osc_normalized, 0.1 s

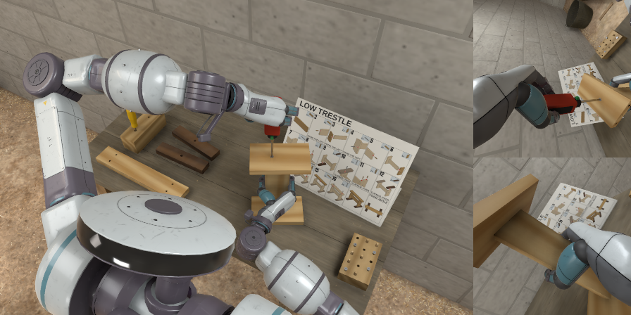R 663 54 152, 77 63 -1, 63 -77 -1, 25, tips 21 28 150, 29 80 151, 7 66 151. L 616 43 475, 69 17 -70, -25 97 -2, 35, tips 20 -29 153, 30 -86 155, 7 -84 154. Base. Camera -73 -300 1222, 53 36 -77, 51 -86 -4

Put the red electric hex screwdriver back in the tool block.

[0.000, 0.000, 0.000, 0.000, 0.000, 0.000, 0.83, 0.000, 0.000, 0.000, -0.005, 0.009, 0.001, 0.000, 0.000, 0.000, 0.002, 0.000, 0.022, 0.003, 0.002, 0.020, 0.67, 0.008, 0.001, 0.006, -0.002, 0.007, 0.004, 0.000, 0.000, 0.000, 0.000, 0.000, 0.000]
